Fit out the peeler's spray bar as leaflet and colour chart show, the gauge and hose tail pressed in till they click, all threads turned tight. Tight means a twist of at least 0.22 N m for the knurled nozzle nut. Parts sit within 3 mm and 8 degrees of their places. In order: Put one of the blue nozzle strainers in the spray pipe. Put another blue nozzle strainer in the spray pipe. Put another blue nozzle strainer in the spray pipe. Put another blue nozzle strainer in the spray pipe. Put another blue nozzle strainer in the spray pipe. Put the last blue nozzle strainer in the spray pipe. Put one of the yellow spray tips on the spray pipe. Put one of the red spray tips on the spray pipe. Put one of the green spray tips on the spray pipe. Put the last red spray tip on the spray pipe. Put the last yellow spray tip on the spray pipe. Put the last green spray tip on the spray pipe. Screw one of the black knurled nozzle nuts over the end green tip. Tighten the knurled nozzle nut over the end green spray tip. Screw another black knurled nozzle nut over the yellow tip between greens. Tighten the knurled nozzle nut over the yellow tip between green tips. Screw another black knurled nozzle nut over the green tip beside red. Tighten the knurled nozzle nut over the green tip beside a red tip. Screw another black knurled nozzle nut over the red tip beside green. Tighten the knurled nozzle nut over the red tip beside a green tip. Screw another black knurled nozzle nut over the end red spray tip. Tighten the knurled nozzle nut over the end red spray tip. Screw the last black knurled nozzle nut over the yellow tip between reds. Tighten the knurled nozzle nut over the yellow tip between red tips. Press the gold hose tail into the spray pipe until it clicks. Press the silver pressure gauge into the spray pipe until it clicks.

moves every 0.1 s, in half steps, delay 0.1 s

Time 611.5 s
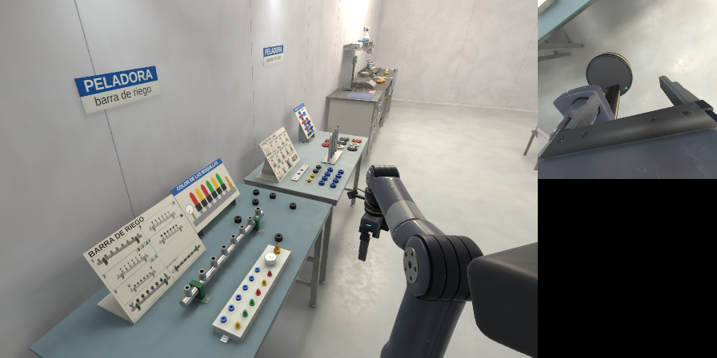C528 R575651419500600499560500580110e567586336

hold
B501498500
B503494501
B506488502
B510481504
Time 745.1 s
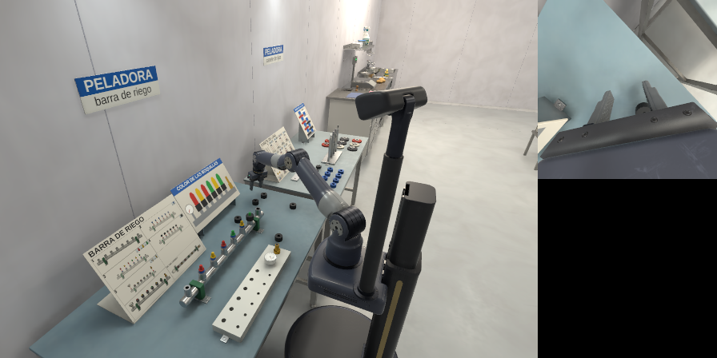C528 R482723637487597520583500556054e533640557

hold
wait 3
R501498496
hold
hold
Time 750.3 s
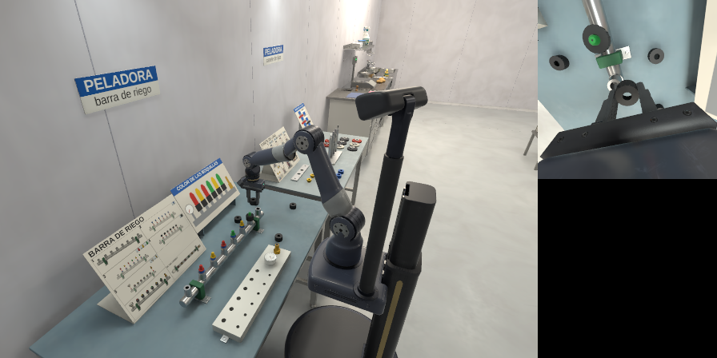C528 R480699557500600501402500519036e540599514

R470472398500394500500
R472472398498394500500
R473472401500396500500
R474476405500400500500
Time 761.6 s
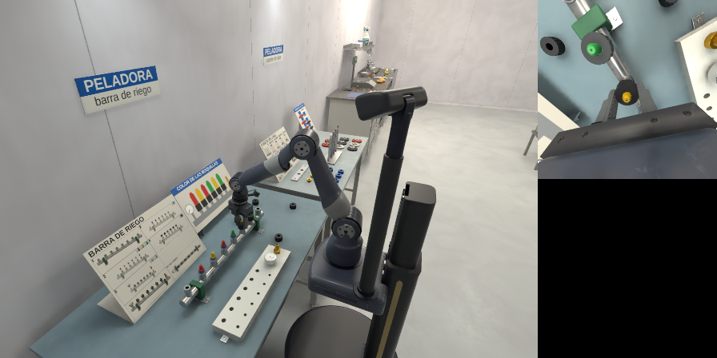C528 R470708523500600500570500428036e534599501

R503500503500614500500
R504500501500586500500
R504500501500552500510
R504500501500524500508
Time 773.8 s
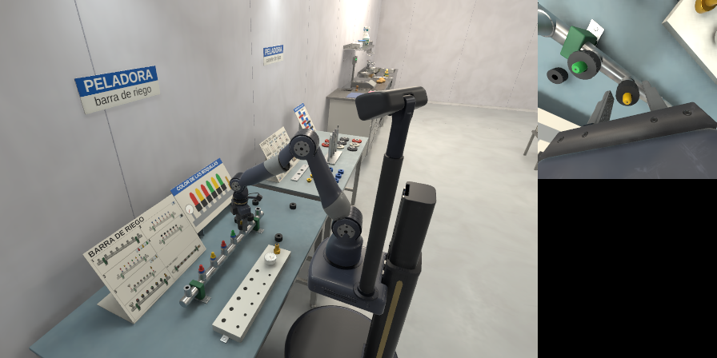C528 R470709524500600500548500412054e534599502

R502478500
R504456501
R507440504500496500500
R512434511500486500500
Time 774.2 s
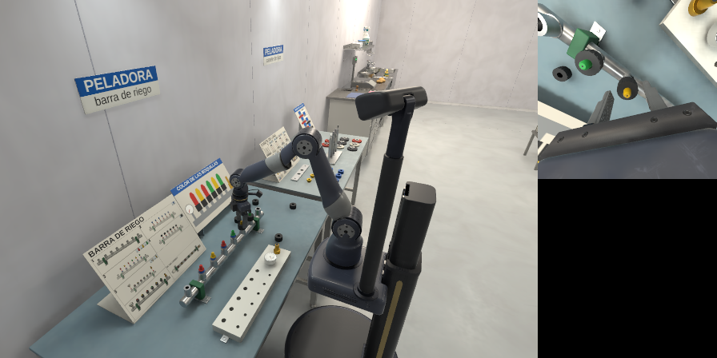C528 R470702524500600500548500412054e536598501

R526454529500464500500
R544480548500440500500
R558498566502420500500
R567506577502406500500
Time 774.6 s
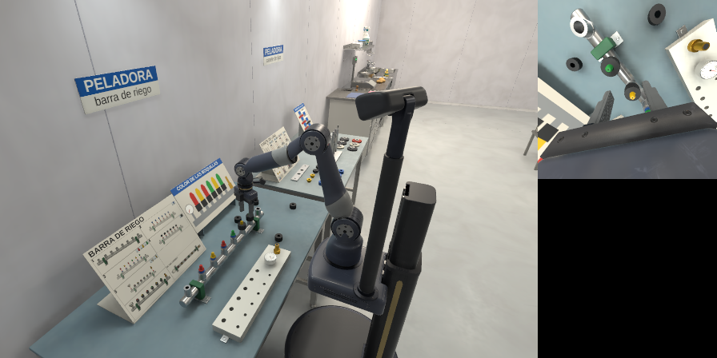C528 R477694531500600500575500433054e543594501

R573508580502400500500
R573510580502398499500
R573510580502398499500
R571510580500398498500
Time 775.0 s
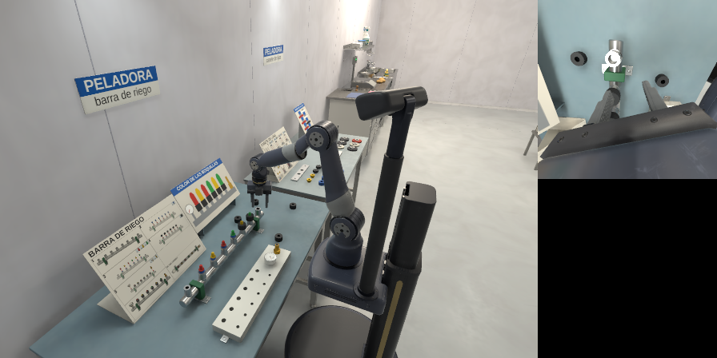C528 R492697548500600500600500501054e550593506

R574510583502396499500
R573508580502398499500
R573508580502398499500
R572510582502398499500
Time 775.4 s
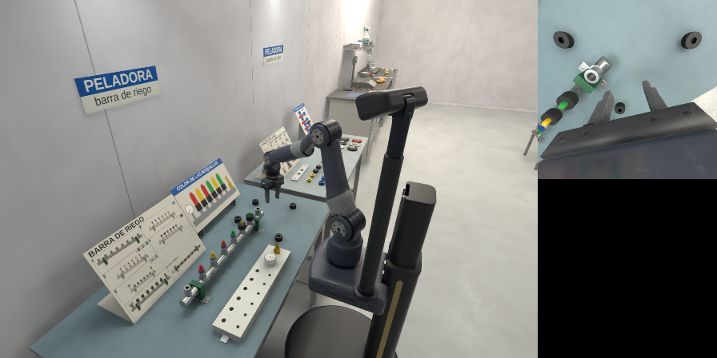C528 R508699565500600500572500570054e554593512

R574510583502396499500
R573510580502398499500
R569516577502400499500
R566526574502404499500
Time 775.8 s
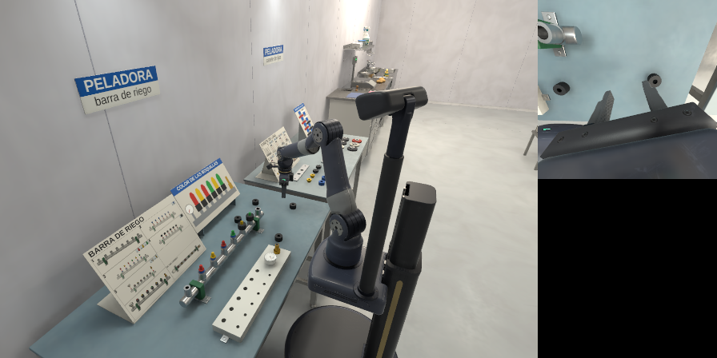C528 R524701583500600500503500600054e558595521

R558548564502416499500
R547568551502434499500
R529576532500456498500
R513568516500478498500
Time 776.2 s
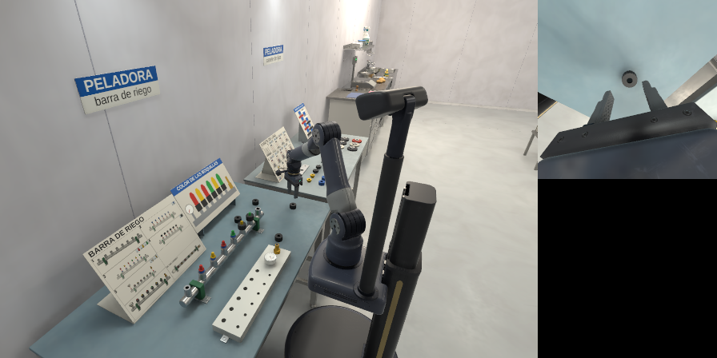C528 R535713596500600500449500586054e559601533

R505548505
R502528500
R500514498502500500500
R500508498
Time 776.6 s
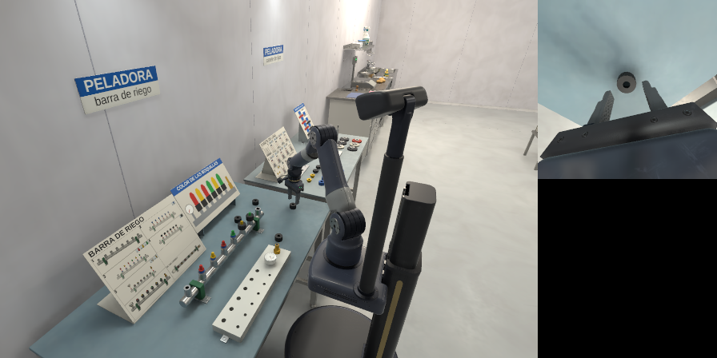C528 R536722597500600500444500583054e558606539

R500504498
hold
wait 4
R499500498
hold
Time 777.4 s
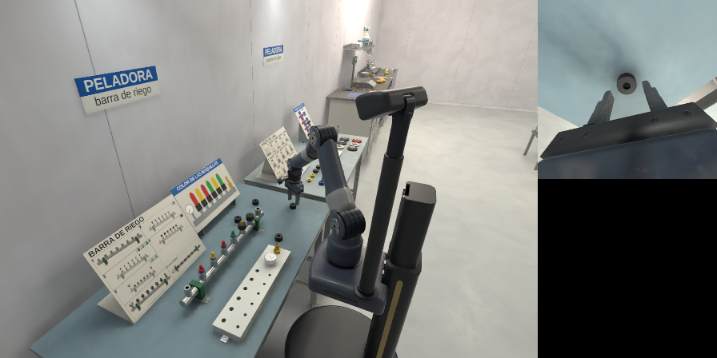C528 R536723597500600500444500583054e557606540

hold
hold
R500512498
R500526498
R499530498
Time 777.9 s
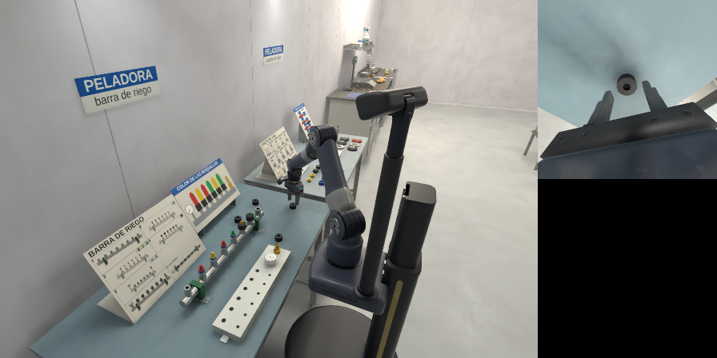C528 R536725597500600500444500583054e557607541

R499528498
R499520498
R500510498500500500474
R500504500
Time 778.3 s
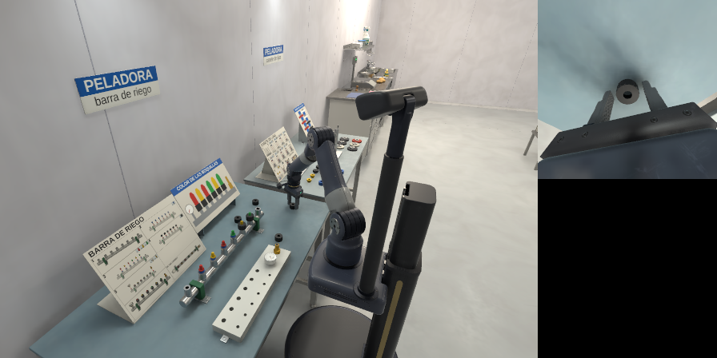C528 R535730596500600500444500583054e556609543

hold
hold
hold
hold
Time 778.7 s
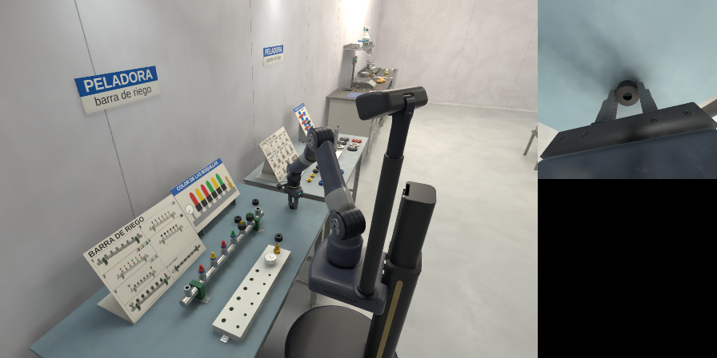C528 R535731597500600500444500583036e555610544

R500494498
R500474498
R499450496500498500500
R491424487500492500500
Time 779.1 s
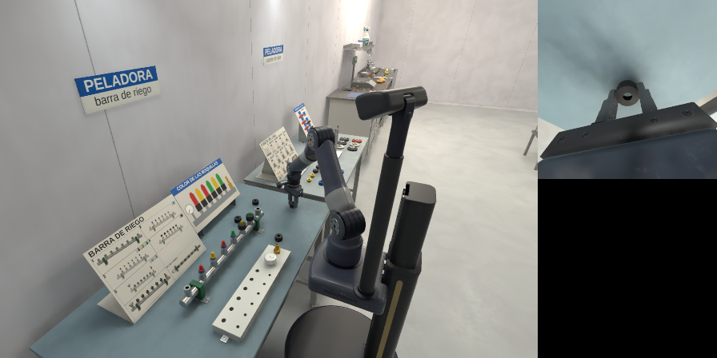C528 R535727596500600500444500583036e556609542

R480406474500484500500
R466408456500470500500
R453420439500458500500
R442444426498452500500
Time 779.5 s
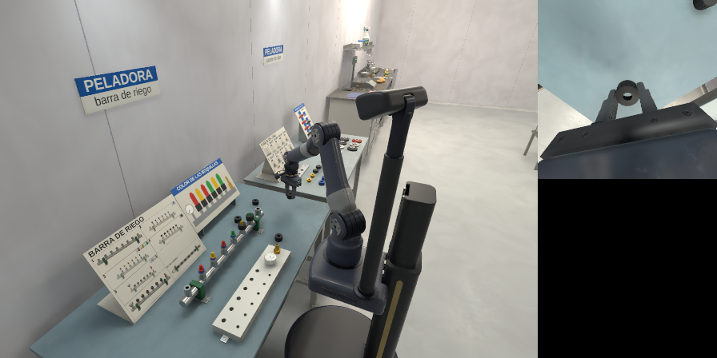C528 R530709590500600501431500572036e558600530

R434462417498444500500
R431476413500440500500
R431482413500440502500
R429486412498440501500
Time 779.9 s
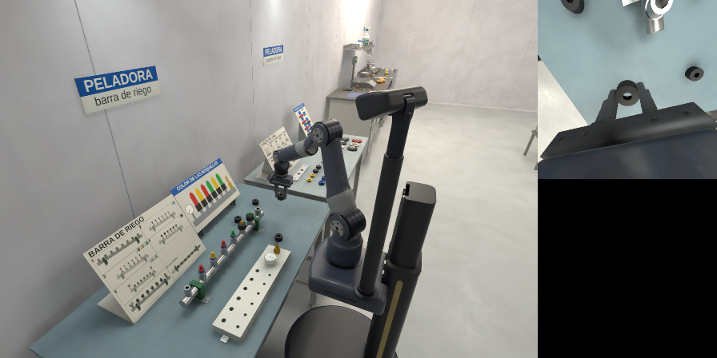C528 R516701572501600501407500538036e556594517

R428486410498440500500
R429486412500440500500
R431484413500440502500
R431486413498440501500
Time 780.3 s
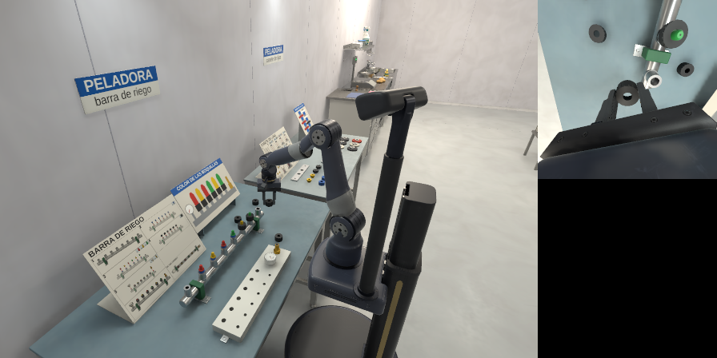C528 R498698551500600501401501488036e553592507

R429486412498440501500
R427486412500440500500
R431484415500440500500
R431484415500440502500
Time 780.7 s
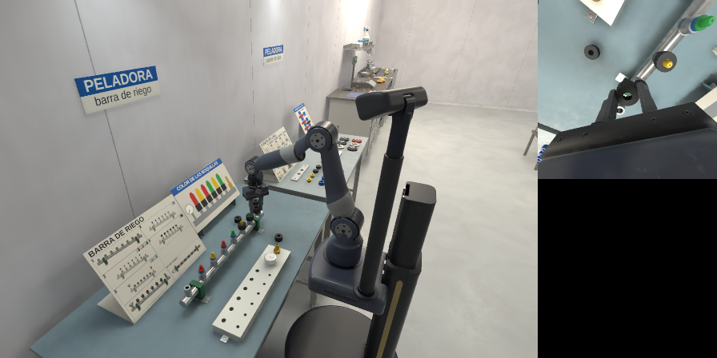C528 R485695534501600501413501450036e549592502

R429486412498440501500
R431486413498440500500
R433488415500442500500
R445494431500454502500
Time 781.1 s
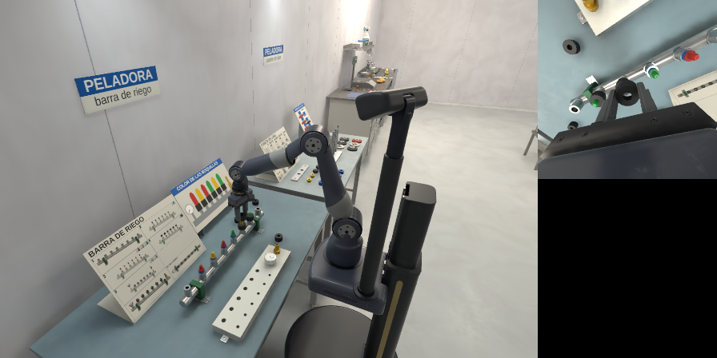C528 R467692513501600501448501414036e540595495

R461502451498466501500
R478512474498480501500
R492522490
R500518498
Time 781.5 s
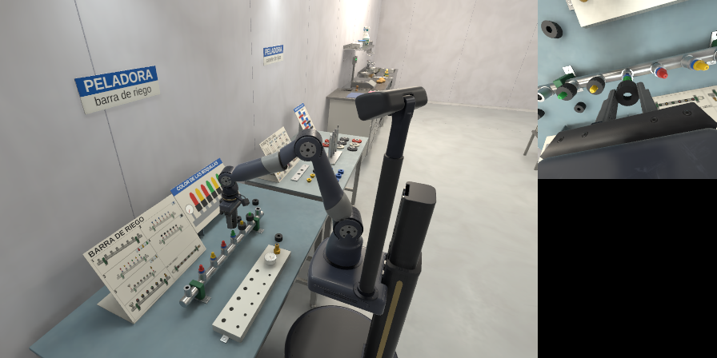C528 R461693506500600500464500407036e536597494

R503510503500500500500
R503504503
R502502500
R502500500
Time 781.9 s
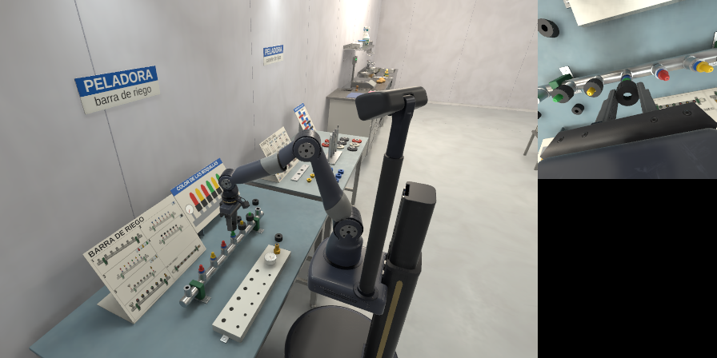C528 R461696506500600500464500407036e535597494

hold
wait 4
R503498503
hold
hold
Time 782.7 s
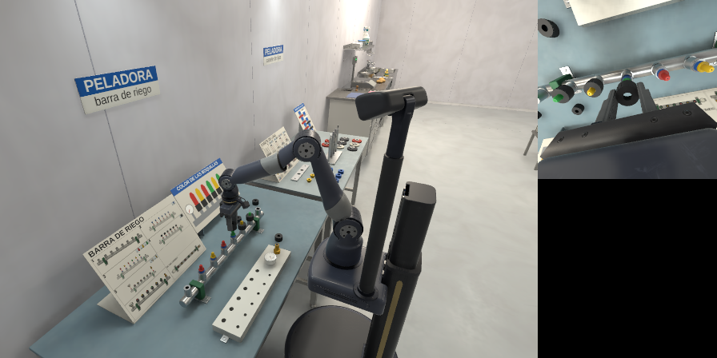C528 R462696507500600500464500407036e535597494

hold
R502512500
R504526501
R504534501
R502532500
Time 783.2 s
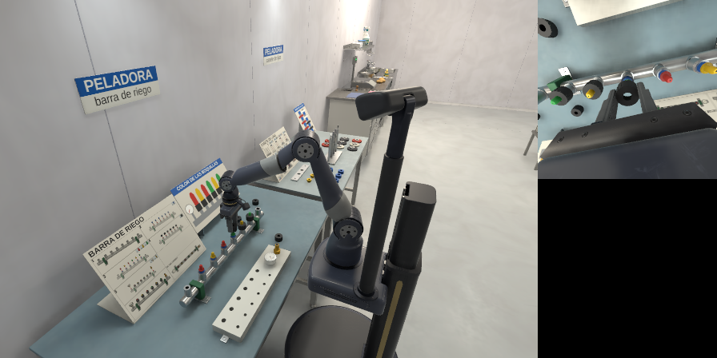C528 R462699507501600500464500407036e534598494

R502532500
R502526500
R502518500
R502510500
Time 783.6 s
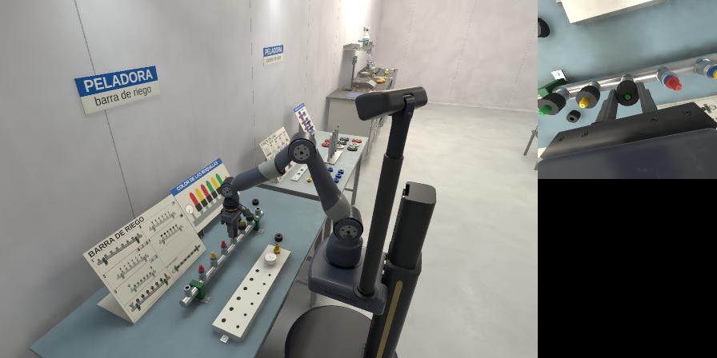C528 R462706507500600500464500407036e530600495

R502504500
hold
hold
R502500500500548500500
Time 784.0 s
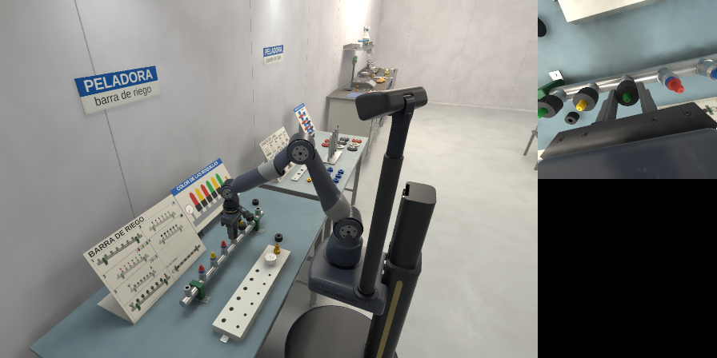C528 R462707507500600500464500407036e530600495

R502500500500598500500
R502500500500616500500
R502500500500618500500
R501500502498620501500
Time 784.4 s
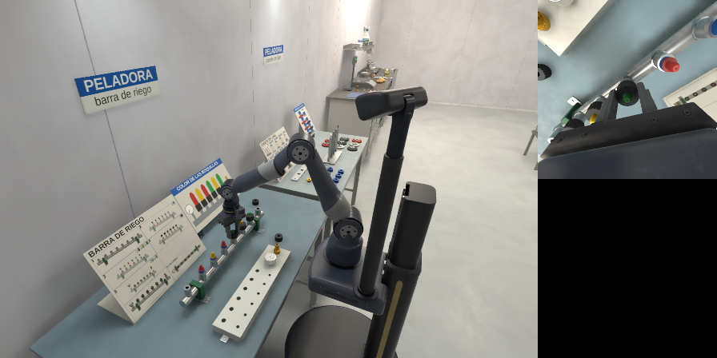C528 R462707506500600500419500441036e530600494

R501498502498618501500
R501500502498618500500
R501500502498620500500
R503500503500620502500
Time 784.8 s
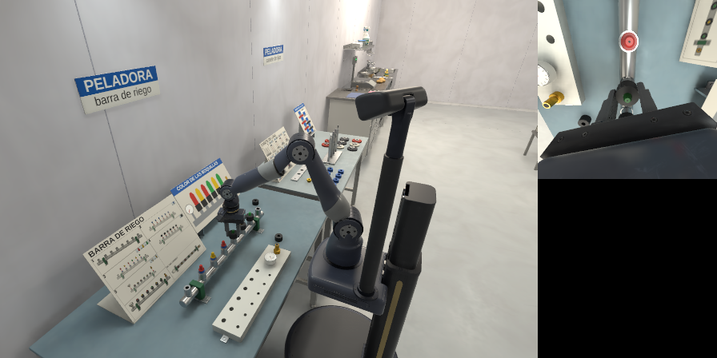C528 R461707506500600500407500536036e530600494

R503500503500618500500
R503498503498620500500
R503498503498618501500
R503498503498618501500
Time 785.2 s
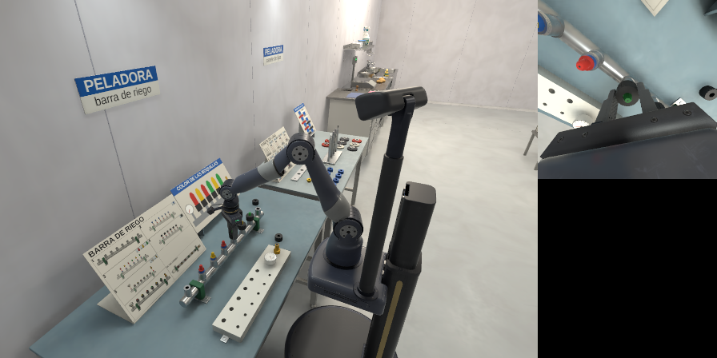C528 R461707507500600500469500595036e530600494

R503500503498618500500
R504500501498618500500
R504498501498620501500
R504500501498618501500
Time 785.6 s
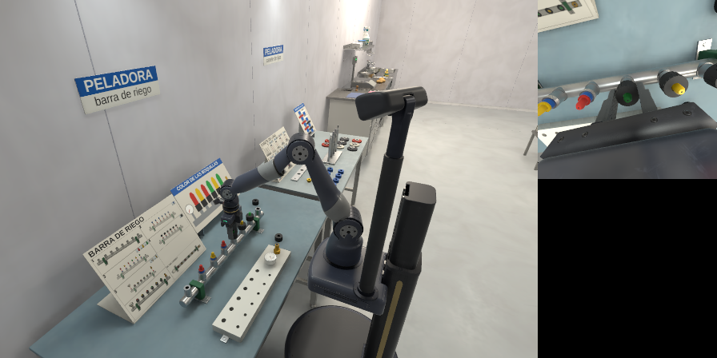C528 R461707507500600501553499585036e530600494

R504500501498620501500
R504500501498618501500
R504498501498618501500
R504498501498620501500
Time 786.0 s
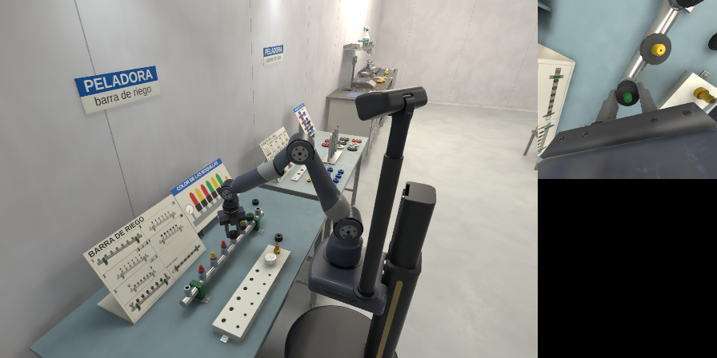C528 R461707507501600501597499524036e529600494

R504498501497620503500
R504498501497620503500
R504498501500618502500
R504498501500620500500
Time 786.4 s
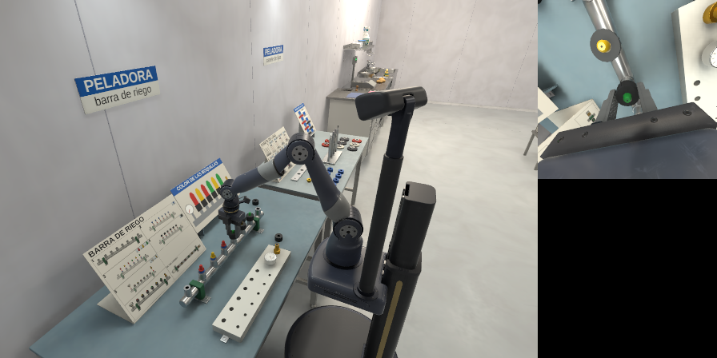C528 R462707507500600500580500440036e530600495

R504498501500614502500
R502498500500584502500
R502498500500552500510
R502498500500526500508
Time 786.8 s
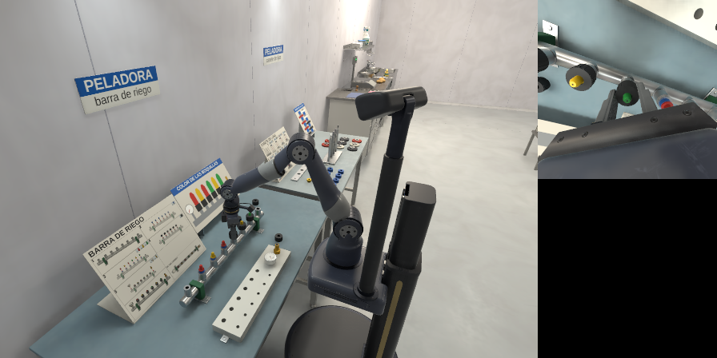C528 R462708507500600500514500401036e530600495

hold
hold
hold
hold
R502500500500450500500
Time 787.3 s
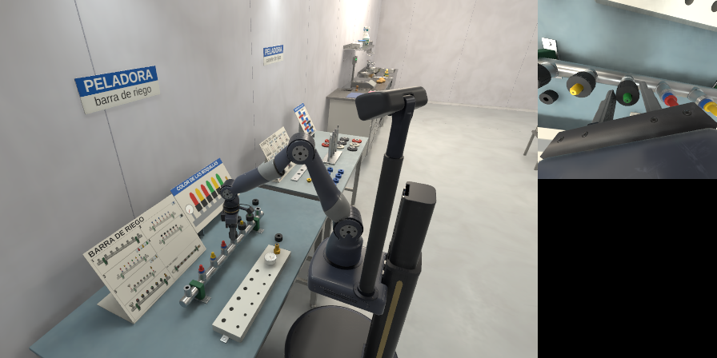C528 R462707507500600500503500400044e530600495

R502500500500400500500
R502500500500380500500
R502498500500380500500
R502498500502382500500
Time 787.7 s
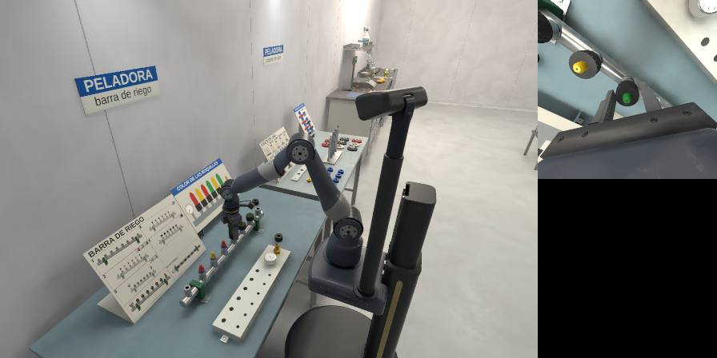C528 R462708507500600500558500418044e530600495

R501498502502378500500
R502498500500380500500
R502500500500382500500
R502500500500382500500
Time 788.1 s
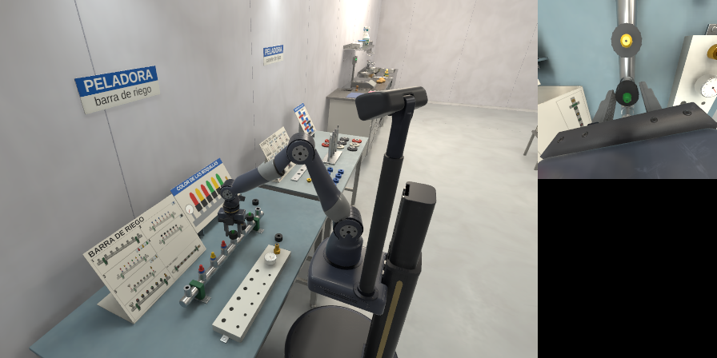C528 R462707507500600500600500494044e530600495

R502498500500380500500
R502498500500380500500
R502498500502382500500
R502498500502382500500
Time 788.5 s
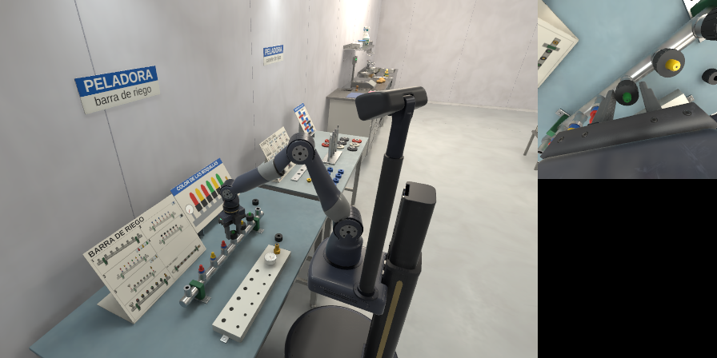C528 R462708507500600500567500575044e530600495

R502498500500380500500
R502500500500380500500
R502500500500380500500
R502498500502380500500
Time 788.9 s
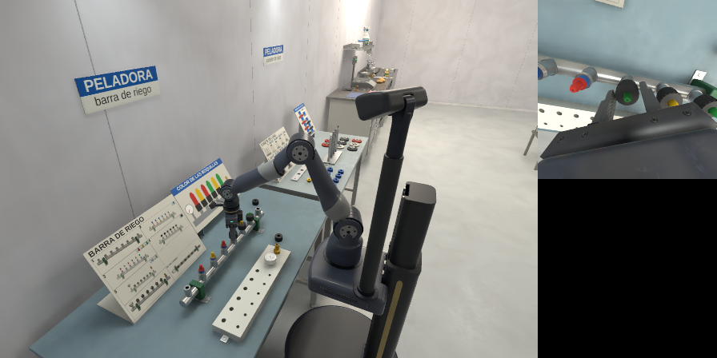C528 R462708507500600500484500599044e530600495

R501498502502380500500
R502498500500380500500
R502500500500386500500
R502500500500414502500
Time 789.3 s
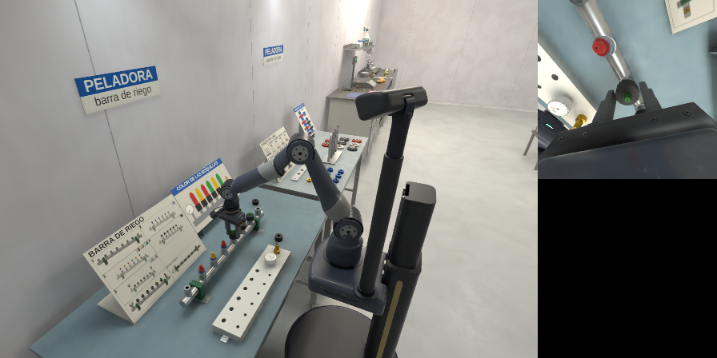C528 R462708507500600500413500549044e530600495

R502498500500448500484
R502498500502476500500
hold
hold
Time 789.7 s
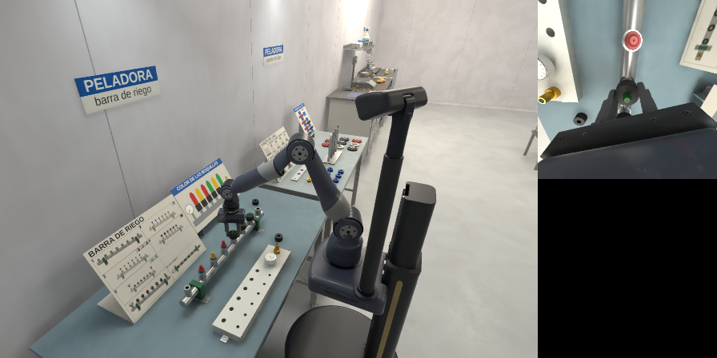C528 R462708507500600500400500506036e530600495

R504498501500510500500
R504500501498550500500
R504500501498594501490
R502500500500618500500
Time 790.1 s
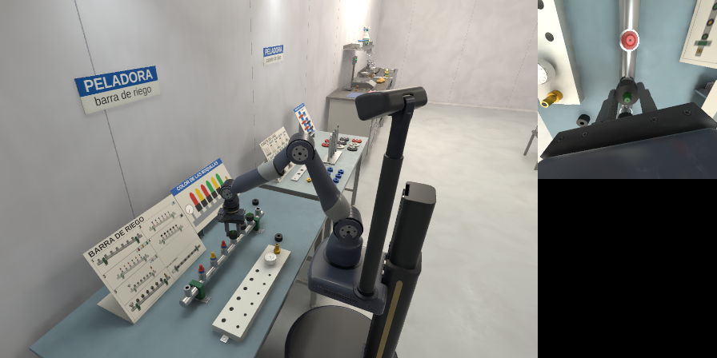C528 R462708507500600500402500520036e530600495

R502500500500622500500
R502500500498620500500
R502500500498620500500
R502500500498622501500
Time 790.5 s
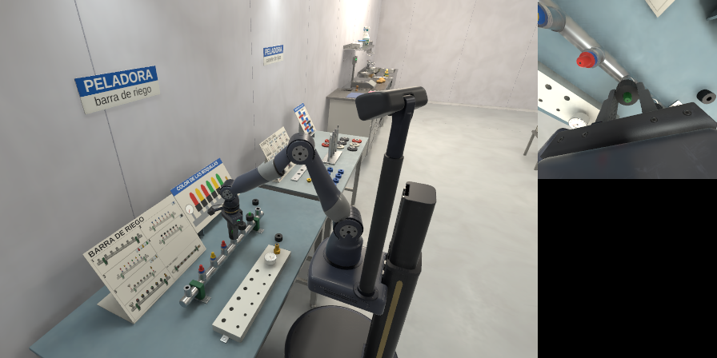C528 R462708507500600500453500588035e529600495

R502500500498620501500
R502500500498622500500
R502500500498622500500
R501500502498620501500
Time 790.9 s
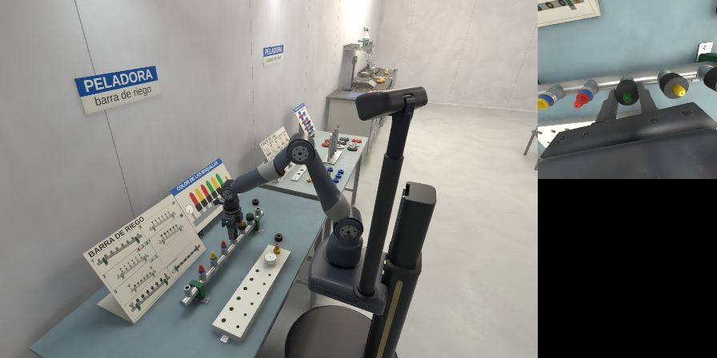C528 R462708507500600501540499591035e530600494

R501500502498620501500
R501500502498618501500
R503500503498620501500
R503500503498622501500
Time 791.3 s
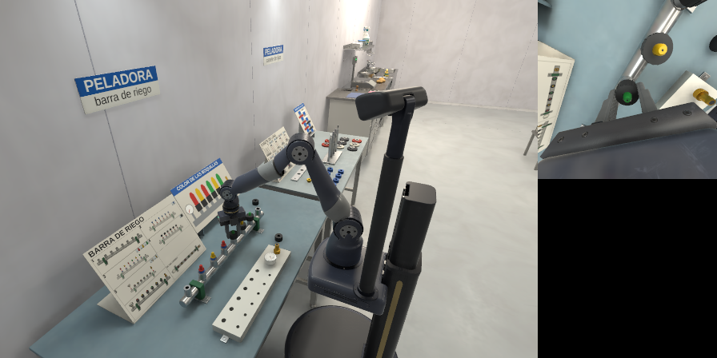C528 R462708507501600501599499515035e529600494

R503500503500620502500
R503500503500618502500
R503500503500620502500
R503500503500622500500
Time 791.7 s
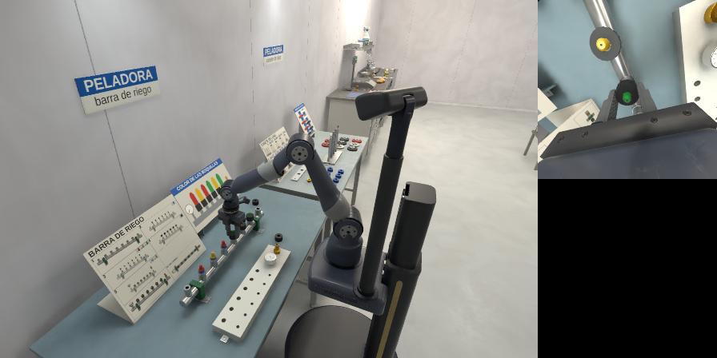C528 R461708507500600500581500441035e529600495

R503500503500616500500
R504498501500586500500
R504498501500554500510
R504498501500526500509
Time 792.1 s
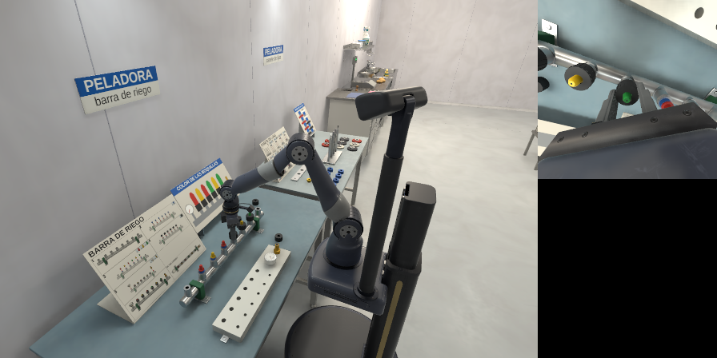C528 R461708507500600500514500401035e529600495

R504498501
hold
hold
hold
R502500500500450500500
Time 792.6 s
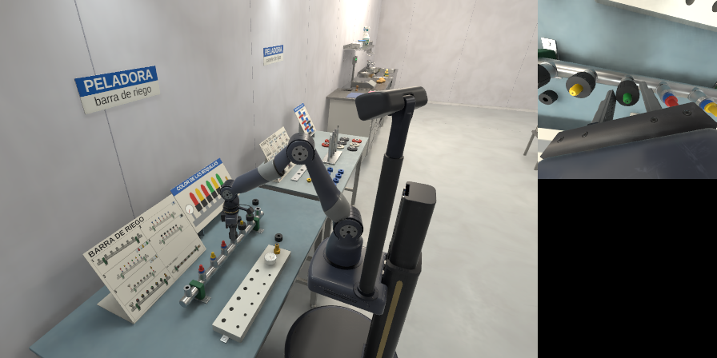C528 R462708507500600500503500400044e529600495

R502500500500400500500
R502498500500382500500
R502498500500382502500
R502498500500380502500
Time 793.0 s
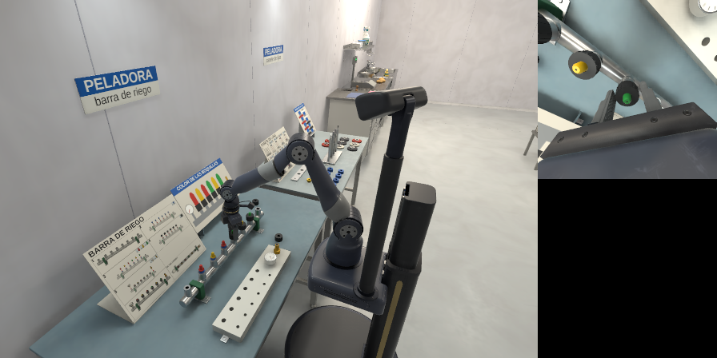C528 R462708507501600500557500418044e529600495

R501498502502378500500
R502498500502380500500
R502500500500378500500
R502500500500380500500
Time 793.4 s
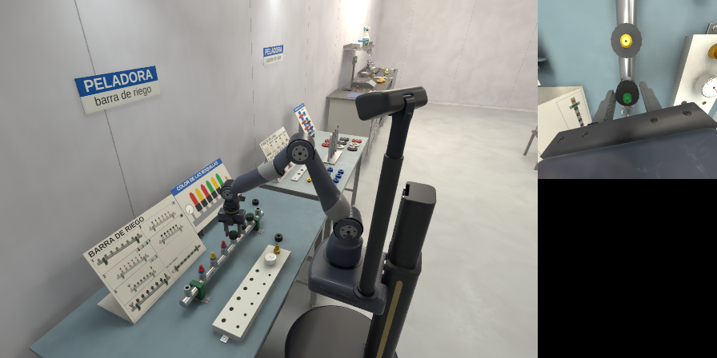C528 R462708507500600500600500505044e530600495

R502500500502380500500
R502498500502382500500
R502498500500382500500
R502498500500380500500
